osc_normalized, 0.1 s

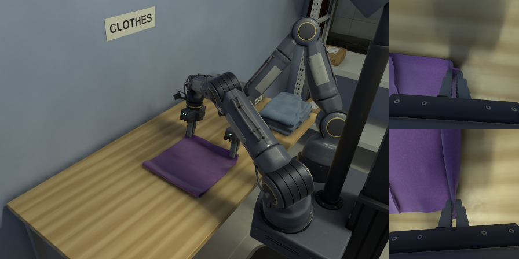R 357 -36 33, 0 13 -99, -4 -99 -13, 6. L 575 -45 32, 0 13 -99, -4 -99 -13, 7. Base. Camera -135 934 842, 48 -68 -55, -80 -59 3

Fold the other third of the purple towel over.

[0.003, 0.021, 0.052, 0.000, 0.000, 0.000, 0.87, 0.001, 0.021, 0.053, 0.022, 0.005, 0.013, 0.88, 0.000, 0.000, 0.000]
